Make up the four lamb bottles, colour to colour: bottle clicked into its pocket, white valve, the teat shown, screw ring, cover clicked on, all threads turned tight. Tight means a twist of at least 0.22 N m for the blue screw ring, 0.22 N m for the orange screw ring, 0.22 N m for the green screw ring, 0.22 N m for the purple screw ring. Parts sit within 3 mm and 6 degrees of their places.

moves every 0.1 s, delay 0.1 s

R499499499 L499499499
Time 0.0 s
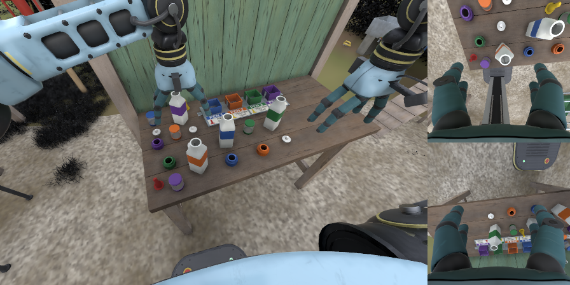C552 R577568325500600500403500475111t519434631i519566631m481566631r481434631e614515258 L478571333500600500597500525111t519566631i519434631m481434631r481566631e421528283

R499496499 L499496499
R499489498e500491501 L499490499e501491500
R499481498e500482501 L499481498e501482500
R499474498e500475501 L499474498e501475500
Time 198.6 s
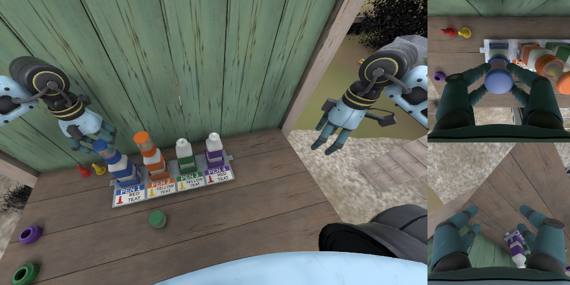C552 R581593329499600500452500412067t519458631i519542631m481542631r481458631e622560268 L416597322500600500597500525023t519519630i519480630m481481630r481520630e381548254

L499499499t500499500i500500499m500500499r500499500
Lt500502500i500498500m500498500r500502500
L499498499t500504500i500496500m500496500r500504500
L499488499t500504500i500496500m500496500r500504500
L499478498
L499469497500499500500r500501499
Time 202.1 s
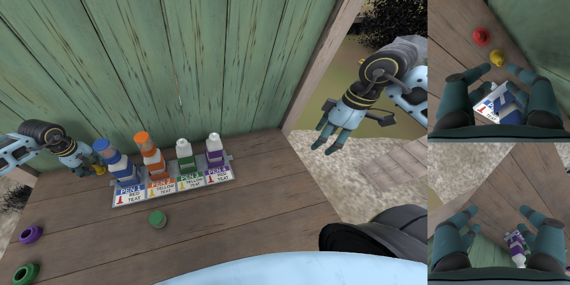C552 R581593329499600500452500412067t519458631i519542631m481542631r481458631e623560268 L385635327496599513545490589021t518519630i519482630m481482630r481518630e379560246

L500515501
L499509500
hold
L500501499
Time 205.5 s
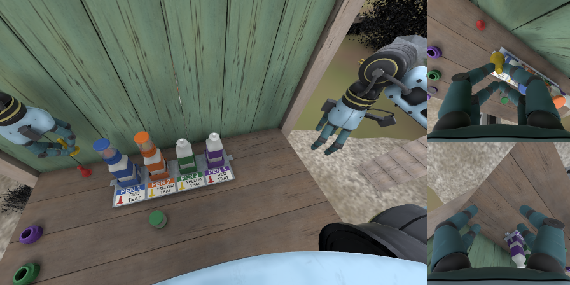C552 R581593329499600500452500412067t519458631i519542631m481542631r481458631e623560268 L398586315501599515570489571008t518512630i519488630m481494631r481506630e375547236

L543460496499512500500
L546469509499512500500
L550477520499512499500
L556486529500513499500
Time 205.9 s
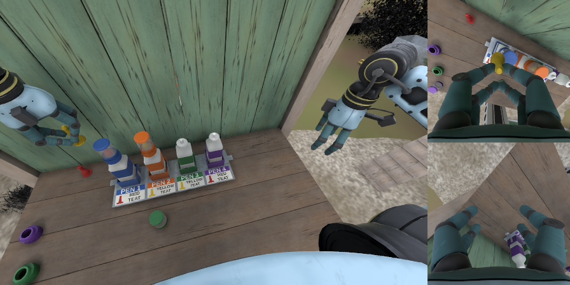C552 R581593329499600500452500412067t519458631i519542631m481542631r481458631e623559268 L413573315502599514579490560008t518512630i519488630m481494631r481506630e377542241

L562495533500514499500
L568504531500514499500e533491552
L572510527501515500500
L575513521501515500500
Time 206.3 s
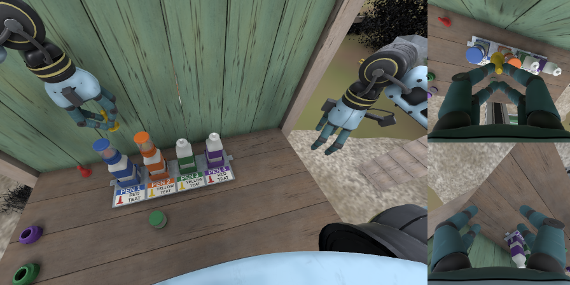C552 R581593329500600500452500412067t519458631i519542631m481542631r481458631e623560268 L434572326505599512588490547007t518512630i519488630m481494631r481506630e385539259

L576516515501515499500
L574520509501514499500
L568525505501512499500
L555531502501508499500
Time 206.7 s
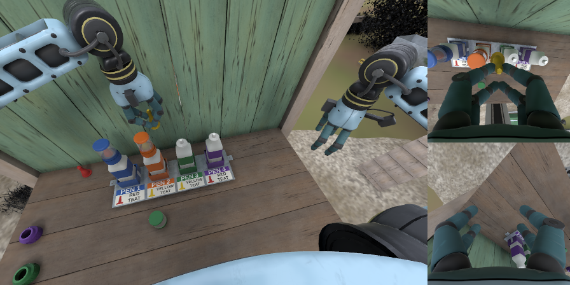C552 R581593329499600500452500412067t519458631i519542631m481542631r481458631e622560268 L461578332507599511595490530007t518512630i519488630m481494631r481506630e401539276

L540535500501505499500
L523533499501503499500
L510527499
L502517499
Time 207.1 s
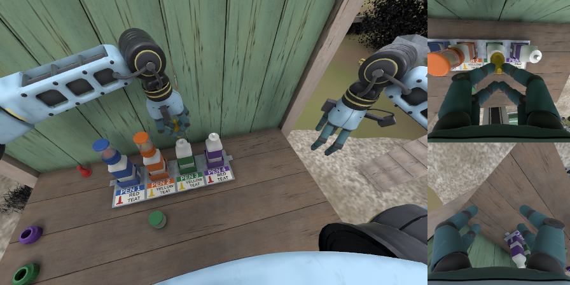C552 R581593329499600500452500412067t519458631i519542631m481542631r481458631e622560268 L472588333507599511596490525007t518512630i519488630m481494631r481506630e406542280

hold
hold
hold
hold
L500504497500500502500
